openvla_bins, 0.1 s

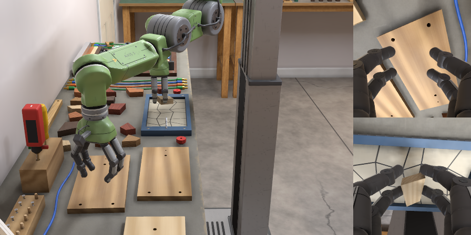R -62 -72 1712, 0 92 39, -9 -39 92, 22, tips 18 -19 146, 18 19 147, -18 20 147, -18 -20 147. L -191 133 1174, 0 92 40, -93 -14 33, 48, tips 18 32 147, 18 -32 147, -18 -32 147, -18 32 147. Base. Camera 679, 0 -92 -40

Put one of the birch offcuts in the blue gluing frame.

128 130 128 128 129 128 46 128 128 128 128 128 128 128 128 128 128 128 128 128 128 128 128 128 128 97 128 128 128 128 128 128 128 128 128 128 128 128 128 128 128
